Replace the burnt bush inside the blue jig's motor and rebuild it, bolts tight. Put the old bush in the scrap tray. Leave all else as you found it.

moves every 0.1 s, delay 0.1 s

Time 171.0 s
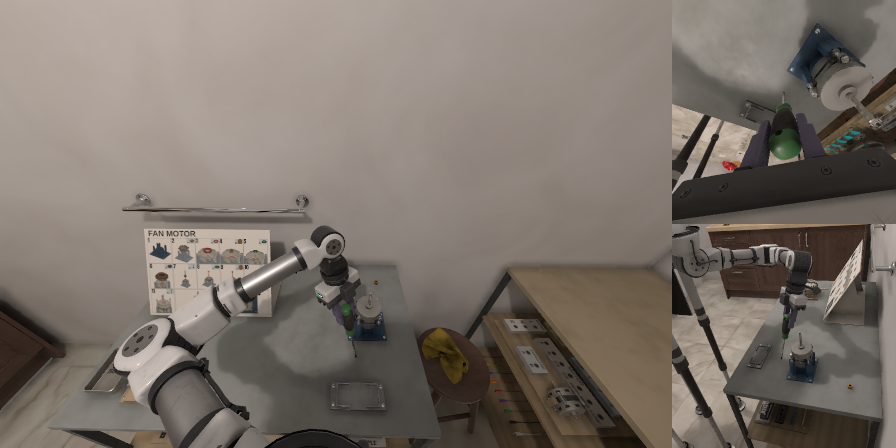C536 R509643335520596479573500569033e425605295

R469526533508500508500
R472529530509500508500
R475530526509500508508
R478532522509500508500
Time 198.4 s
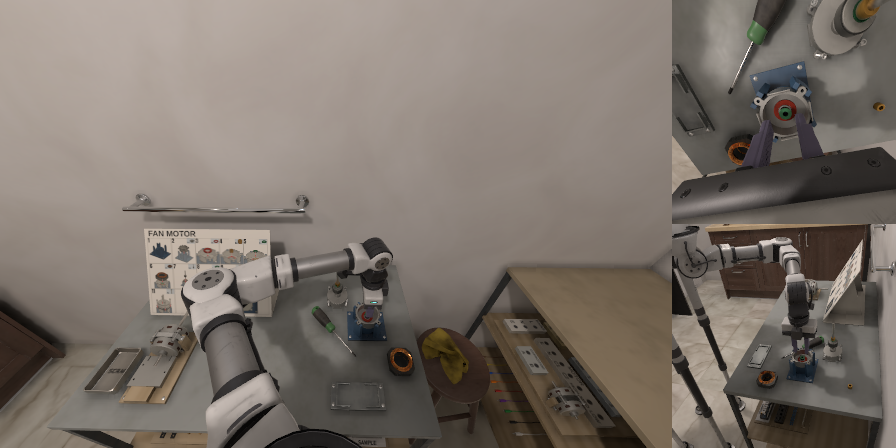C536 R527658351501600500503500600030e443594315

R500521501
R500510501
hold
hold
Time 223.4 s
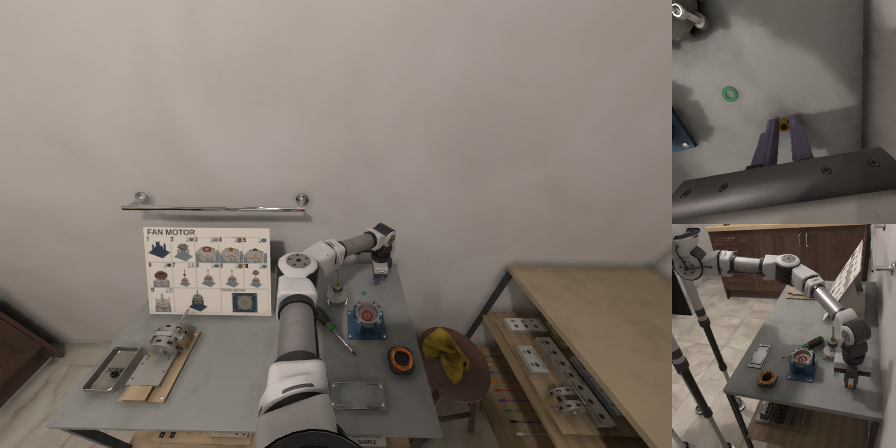C536 R542678395500600501504499600016e480599331

R500500500500500500494
R501496500
R500492500
R499488500
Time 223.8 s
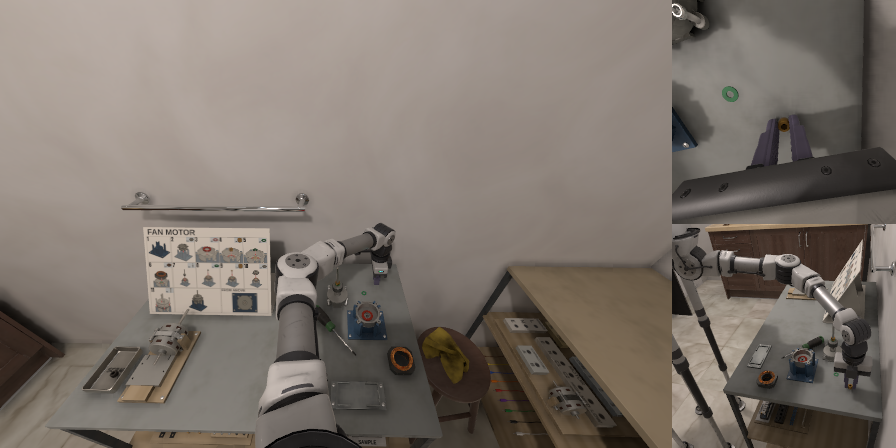C536 R542678395500600501504499600015e479599331

R499488500
R500492500
hold
hold
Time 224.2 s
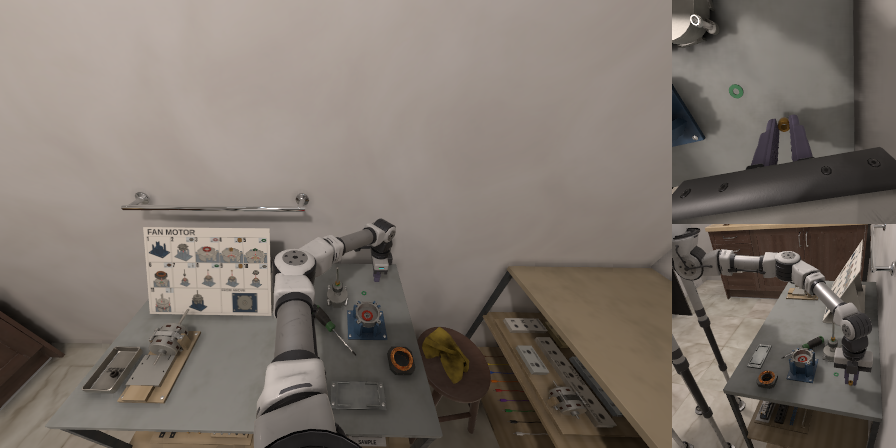C536 R541674395500600501503499600015e478596331

hold
R499486495
R496473488499500500500
R490469472497500500500
R485476457495500500500e464491490
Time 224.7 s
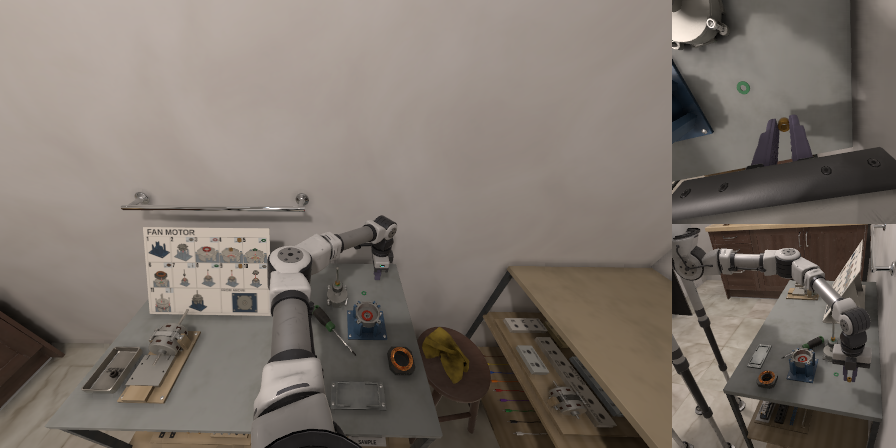C536 R541668393500600501504499600015e475593331

R483481451494500500500e463493488
R484483451493500500500
R484484451493500501500
R484485451494500501500
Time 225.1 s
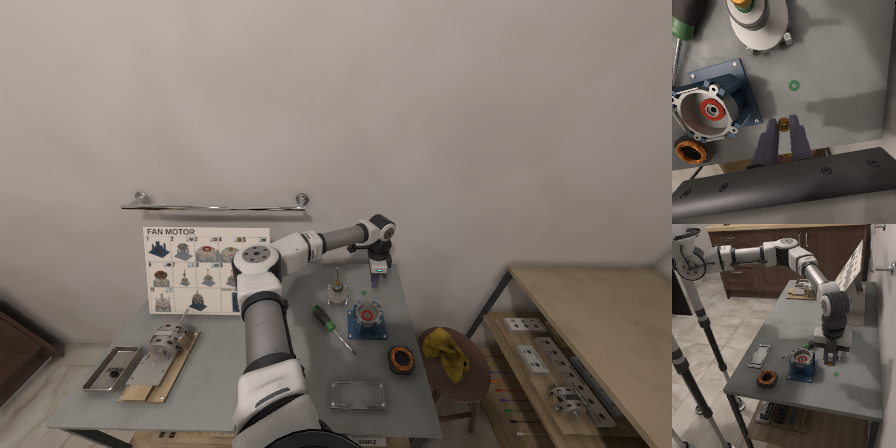C536 R535659374501600494504506600015e460588326

R484487453494500500500
R486492458495500500500
R491507472496500500500
R496521486
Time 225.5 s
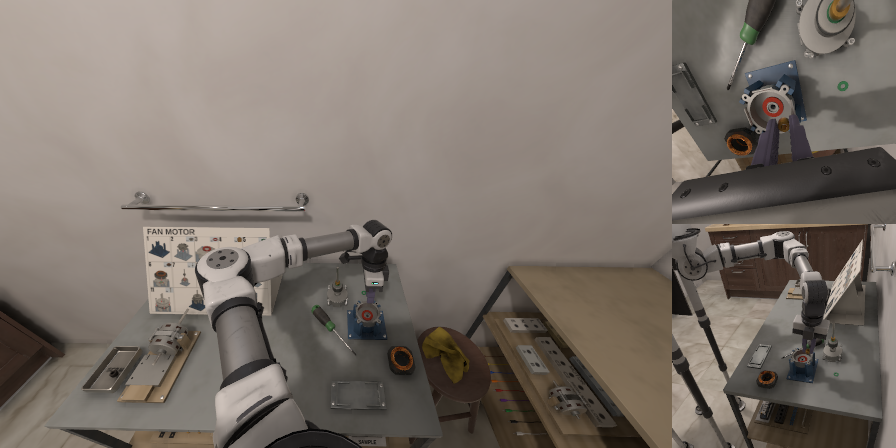C536 R528653355500599487504513599015e448585320

R499519495
R499509498
hold
hold
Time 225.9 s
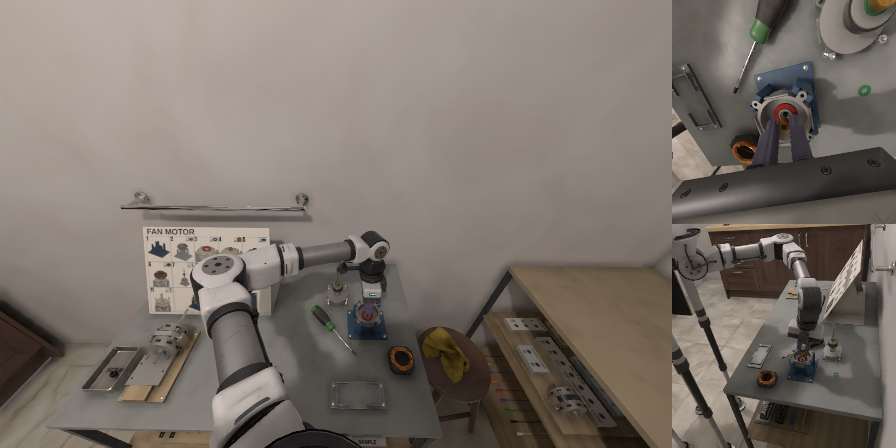C536 R527659351500599485504515599015e447588319

hold
R501508500
R501514499
R500513499
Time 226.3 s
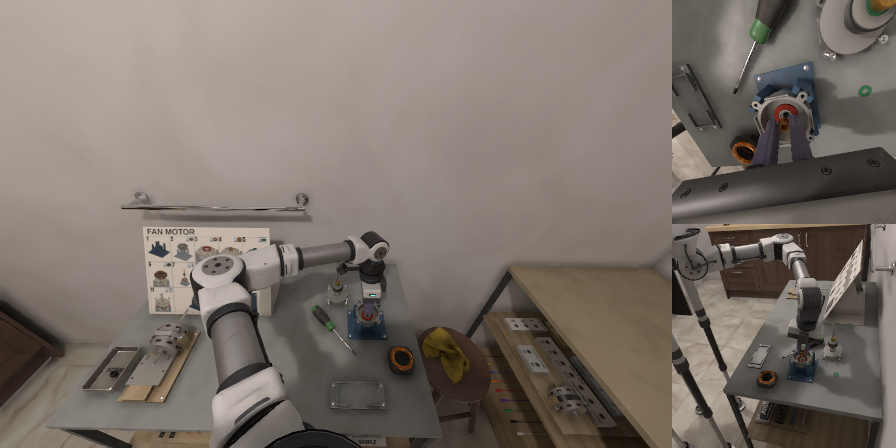C536 R527661352500599485504515599015e447589319

R500507500
R500503500
hold
R500501501
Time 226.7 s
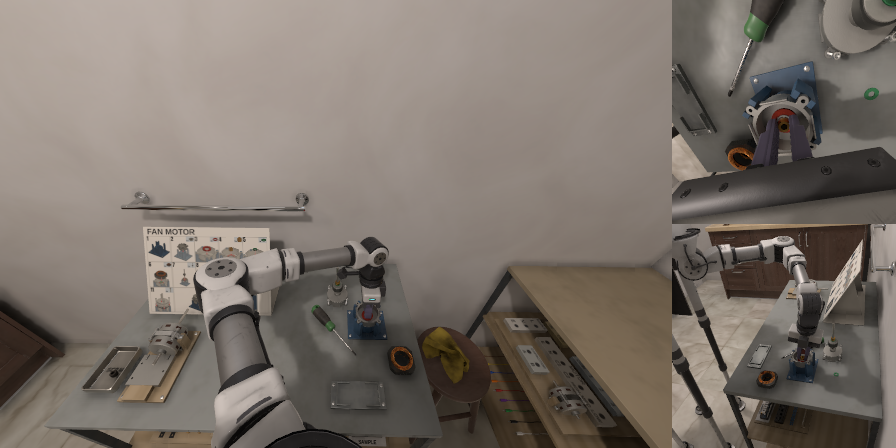C536 R527664351500599485504515599015e447591319

R500500502
hold
R500500502
hold
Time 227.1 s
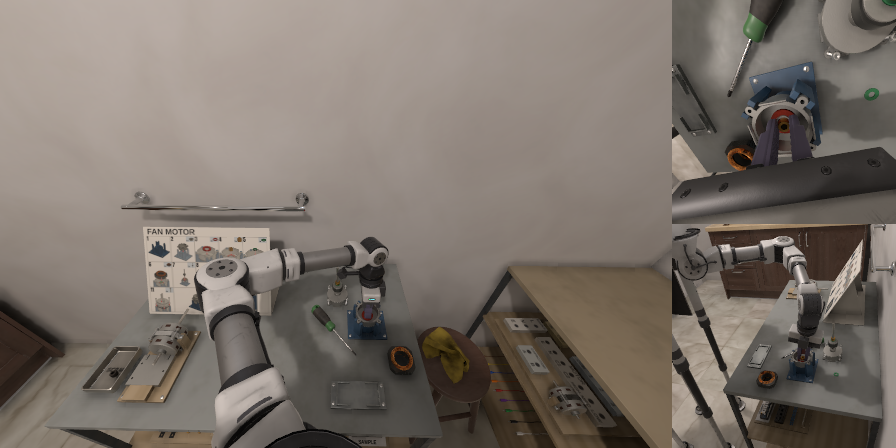C536 R527665352500599485504515599015e447591319

R500501502
R500502501503499500500
R500502500506499500500
R500501500508500500500
R500501500507500500500
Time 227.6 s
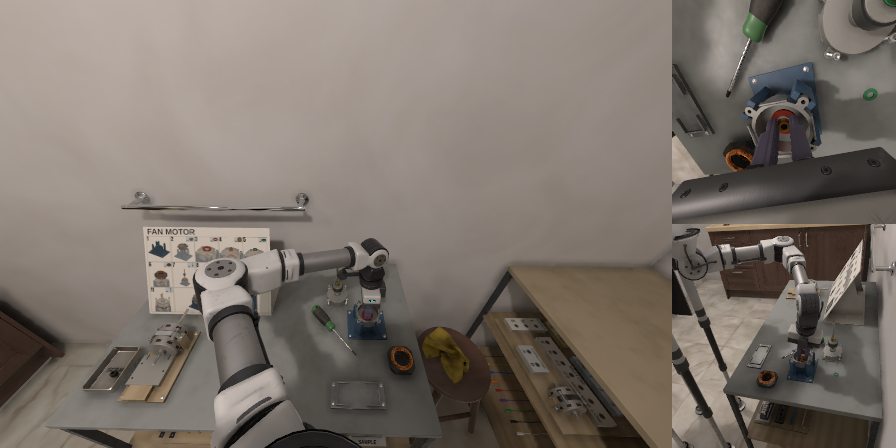C536 R527665352500599489503511599015e446591318

R500501500507500500500
R500501499507500500500
hold
hold
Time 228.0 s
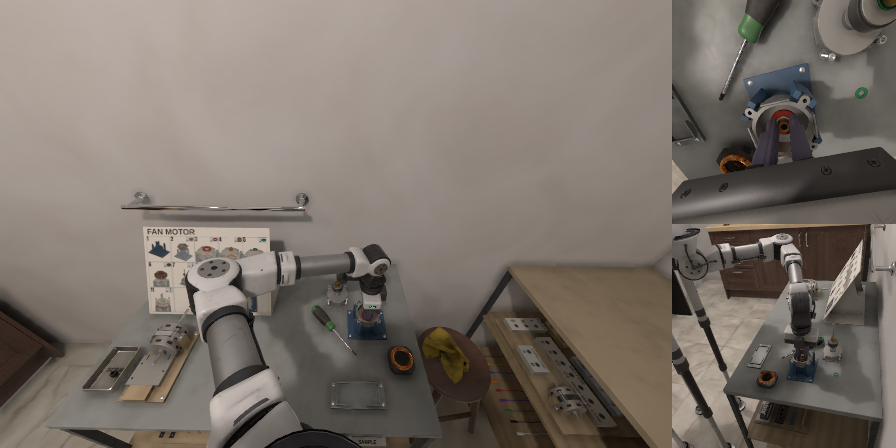C536 R527665351500600500503500600015e444589317

hold
R500501500500500500513
hold
hold
hold
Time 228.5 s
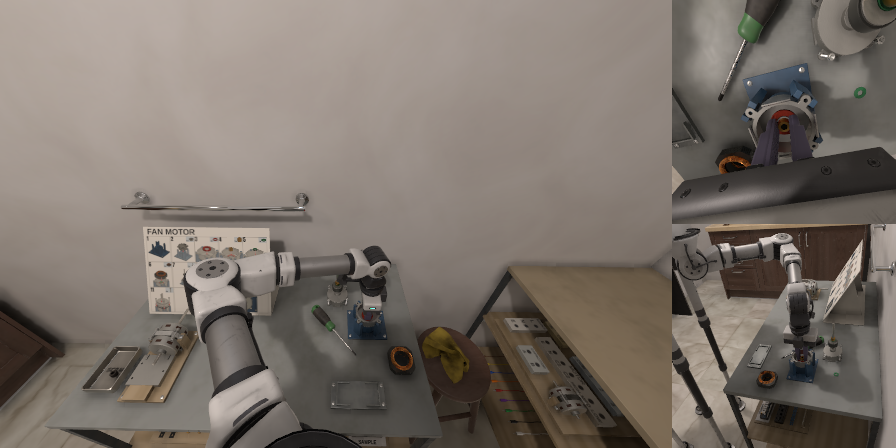C536 R527665351500600501503499600020e444589317

hold
hold
R500489500
R500469500
R500459503500500500503e497483499
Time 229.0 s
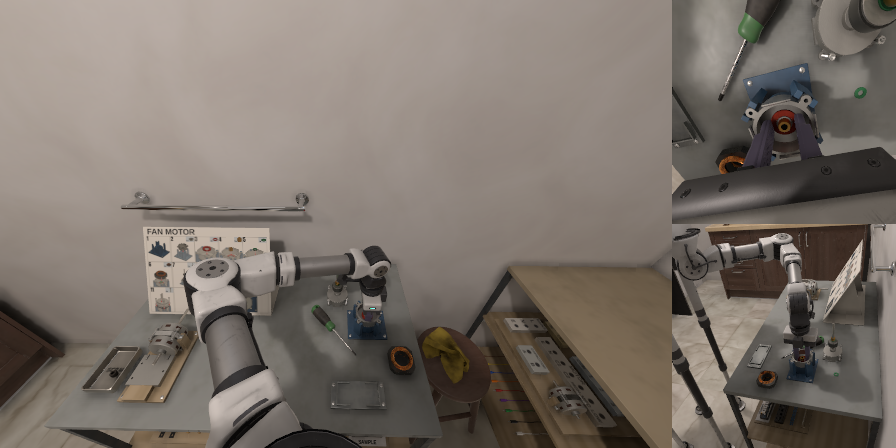C536 R527664351500600500503500600028e444588317

R500463508
R501479519
R501498530500500500500
R502513538
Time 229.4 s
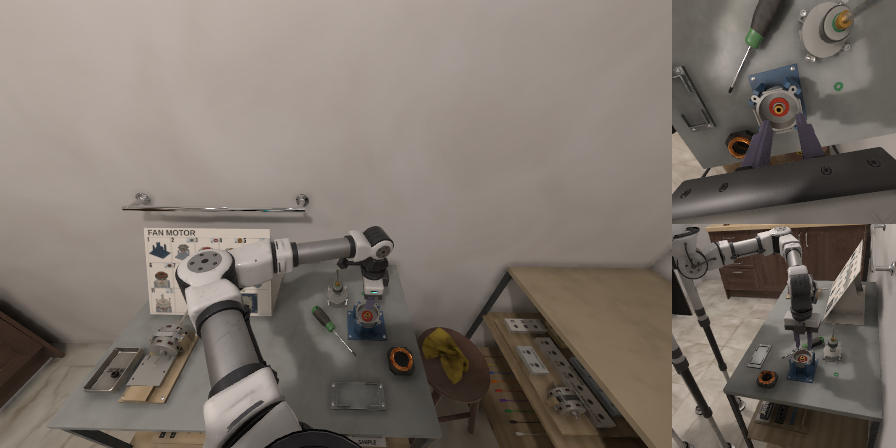C536 R527651355500600501503499600031e444583317

R502520542
R502524544
R502527545
R502530536
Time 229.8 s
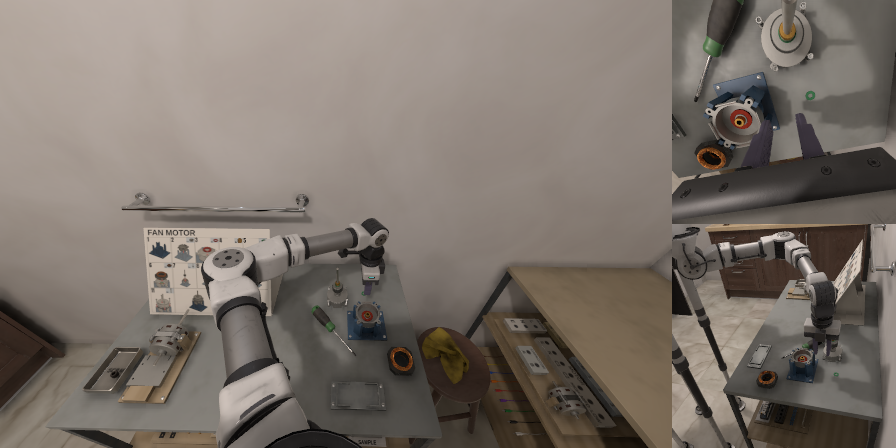C536 R528658372500600500503500600031e452587322

R501531522
R501525510
R500514503
hold
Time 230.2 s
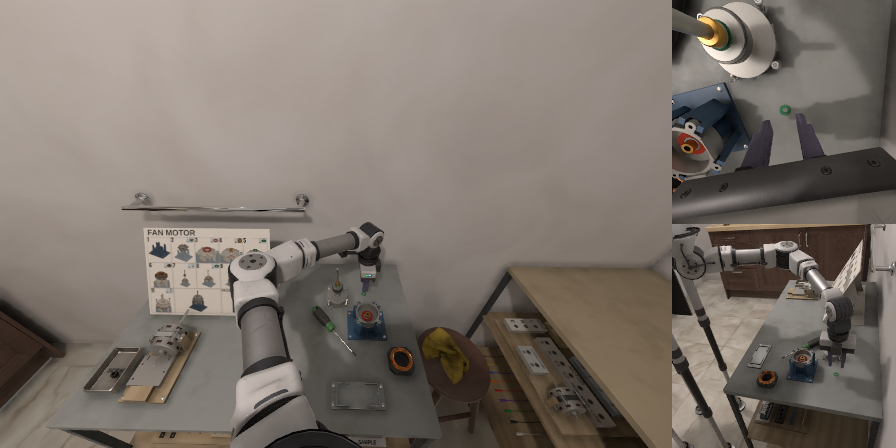C536 R528670382500600500503500600031e459594325

R500501500501500499500
hold
hold
hold
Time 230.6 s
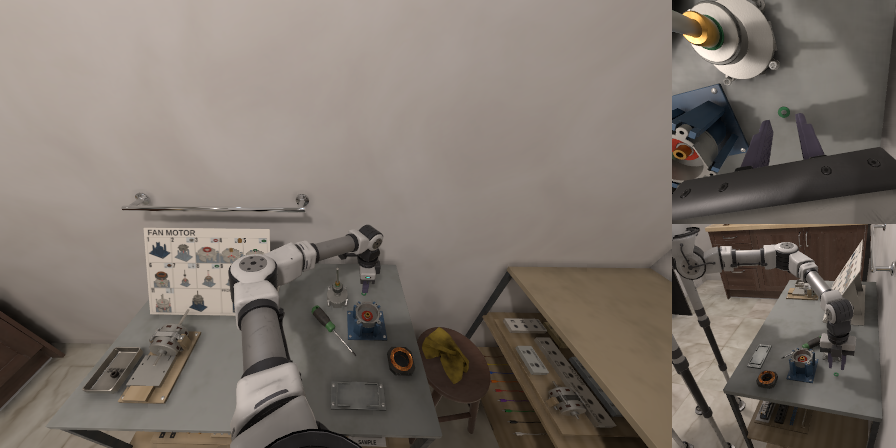C536 R528671382501600501503499600031e459595325

R500508500
R500517501
R500522500
R500521500
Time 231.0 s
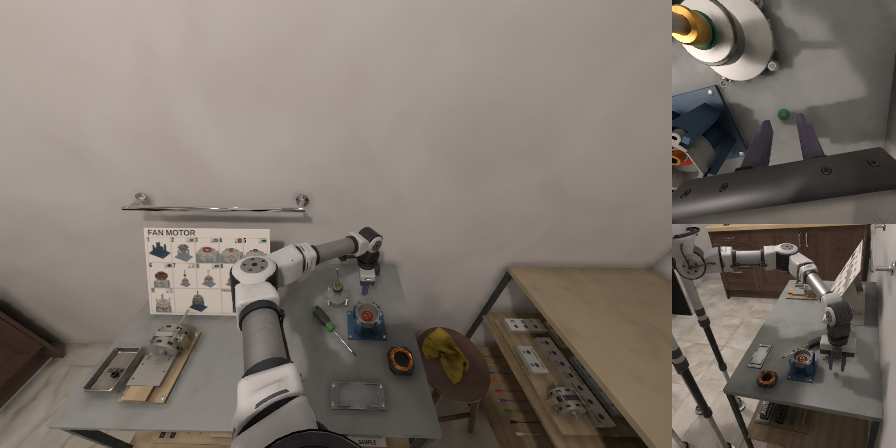C536 R528674383501600501503499600031e460596325

R500514500
R500508500
R500503500
R500502500500500500496
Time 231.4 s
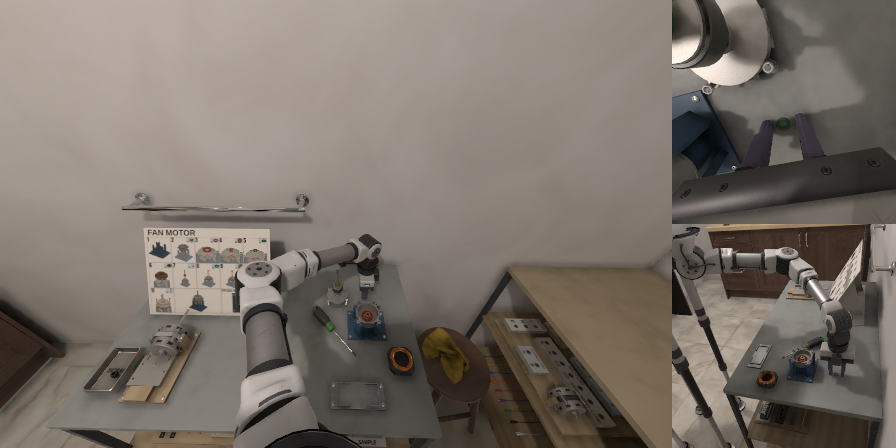C536 R528680383501600501503499600031e461599325

hold
hold
hold
R500502500500500500496
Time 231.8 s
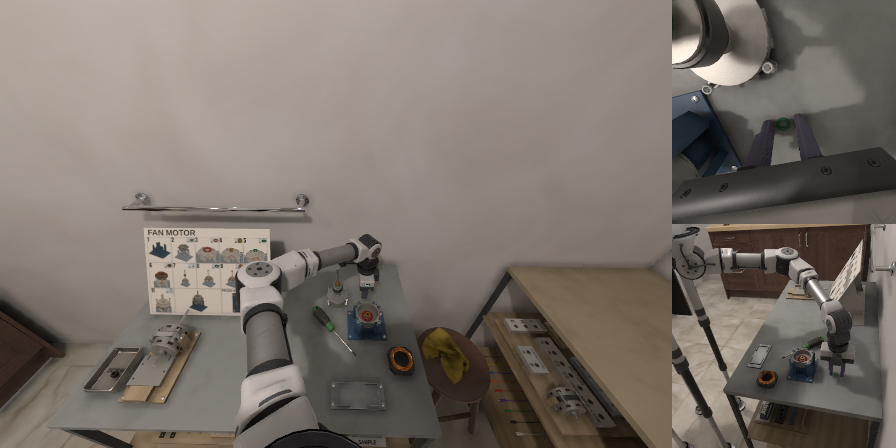C536 R528680383501600501503499600028e461599325

hold
R500502500500500500496
hold
R500502500500500500496
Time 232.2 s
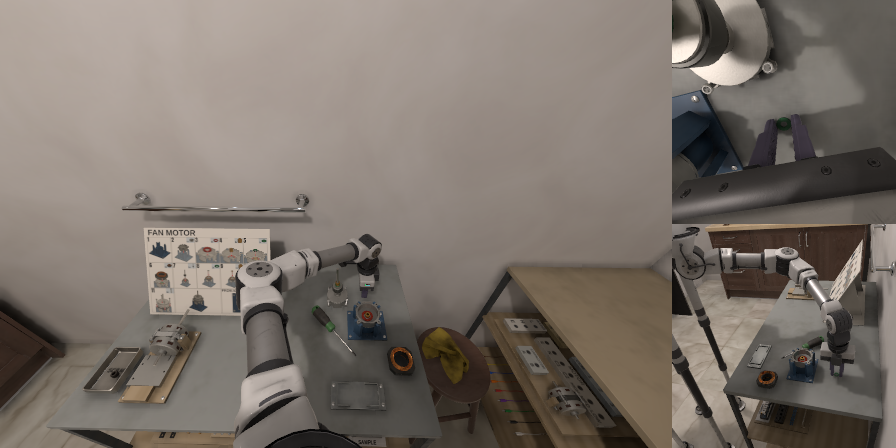C536 R528680383500600501503499600020e461599325

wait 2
R500498500
R500494500500500500496
R500489500
R500487499
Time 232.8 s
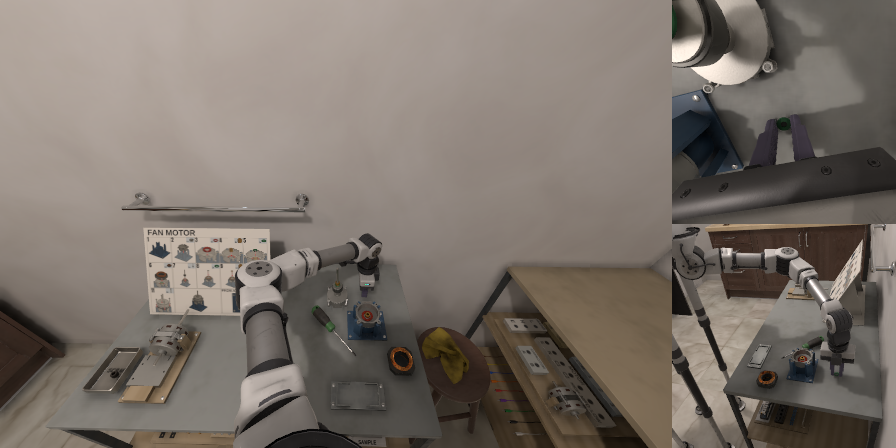C536 R528679383500600501503499600018e461599325

R499491500
hold
hold
hold
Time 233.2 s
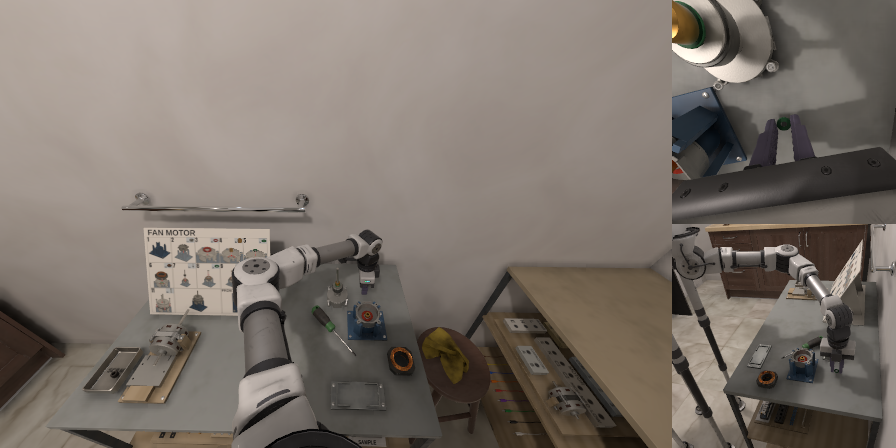C536 R528676383500600501503499600018e460597325

R500484495
R500468488
R499462473e480482492
R498466460e475483488
